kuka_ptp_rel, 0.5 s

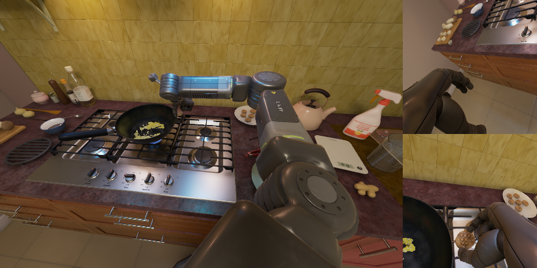R joints 97 59 -98 97 53 -92 124, 540 -412 183, 30 5 -95, 18 -98 0, 17, tips 16 24 125, 15 69 125, 7 44 69, -10 41 61, -22 40 56. L joints 86 78 -70 133 70 -80 55, 384 292 223, 0 0 -100, -100 0 0, 68, tips 15 -5 125, 24 -88 125, 7 -89 126, -10 -41 66, -22 -39 59. Torso joints 382. Base. Head -46 42. Camera 50 -60 571, 52 -53 -67, -72 -70 0

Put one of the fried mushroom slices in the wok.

R: PTP_REL {A1 -0.52, A2 -6.88, A3 -0.07, A4 -6.03, A5 0.65, A6 -0.06, A7 0.98}
R: GRIP(2.4)
L: PTP_REL {A1 0.20, A2 -0.04, A3 0.14, A4 -0.11, A5 0.27, A6 -0.18, A7 -0.13}
L: GRIP(68.2)
SET_torso({t1 -1.7})
